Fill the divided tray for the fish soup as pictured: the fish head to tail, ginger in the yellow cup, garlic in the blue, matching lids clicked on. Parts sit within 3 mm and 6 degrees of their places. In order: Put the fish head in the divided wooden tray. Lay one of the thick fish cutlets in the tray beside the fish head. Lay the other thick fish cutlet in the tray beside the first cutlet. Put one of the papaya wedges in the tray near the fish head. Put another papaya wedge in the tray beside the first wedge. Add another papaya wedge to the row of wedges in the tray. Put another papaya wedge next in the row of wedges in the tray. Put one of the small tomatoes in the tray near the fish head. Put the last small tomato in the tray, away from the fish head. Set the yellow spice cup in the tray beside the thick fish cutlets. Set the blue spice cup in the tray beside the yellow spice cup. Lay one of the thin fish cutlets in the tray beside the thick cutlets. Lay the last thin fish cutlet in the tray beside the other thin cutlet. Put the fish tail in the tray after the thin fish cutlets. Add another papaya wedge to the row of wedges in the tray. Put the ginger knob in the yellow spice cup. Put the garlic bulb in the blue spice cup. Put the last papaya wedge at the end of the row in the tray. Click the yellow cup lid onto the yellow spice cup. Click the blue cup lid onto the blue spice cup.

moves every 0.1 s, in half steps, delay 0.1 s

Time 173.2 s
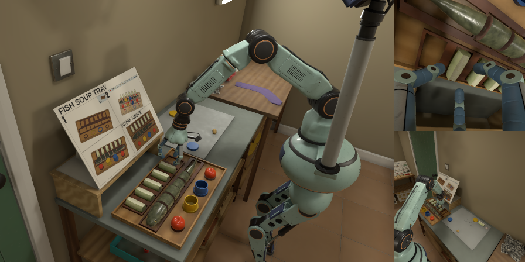C534 R495701493485598489451483414053t500466646i530517646m470517647e566579509

R560486601502562494500
R561494597502566492500
R562498594503568490500
R559500589502568492500
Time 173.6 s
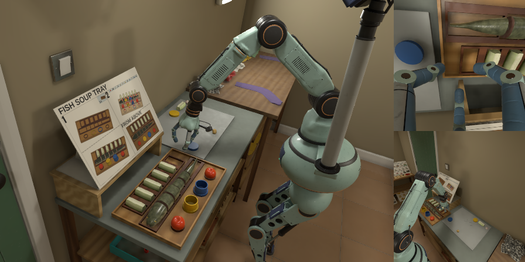C534 R507697514485599496419486444053t500466646i530517646m470517647e573569517

R558502586500570492500
R558500584500570492500
R556500584500568492500
R560500587498568493500
